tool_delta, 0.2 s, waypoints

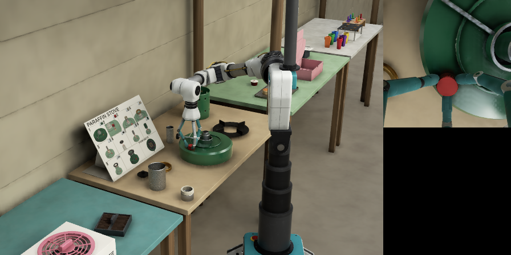R -10 1199 2446, 0 100 0, 97 0 -23, 26, tips 0 -20 200, 17 10 199, -17 9 199. Base. Camera 1288, 0 41 91, 100 1 0

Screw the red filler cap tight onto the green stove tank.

R500500501500500562486t500512497i486491495m512493496 B500500500
